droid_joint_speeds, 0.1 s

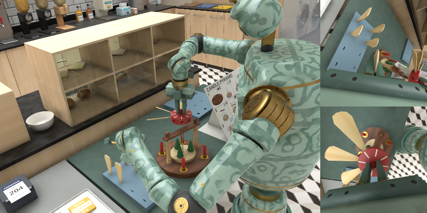R joints 97 32 -91 123 -125 110 -28, 361 -99 267, 0 -1 -100, -99 11 -1, 17. L joints 46 41 -45 104 97 -79 56, 497 121 190, 22 -61 -76, -24 -79 57, 2. Torso joints 371. Base. Camera 129 901 853, 27 -84 -48, -96 -27 -7

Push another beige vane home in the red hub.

[-0.09, 0.00, 0.10, -0.03, -0.08, 0.12, 0.29, 1.00, 0.00, -0.01, 0.07, -0.03, 0.49, 0.08, 0.25, 1.00, 0.000, 0.000, 0.000, 0.00]
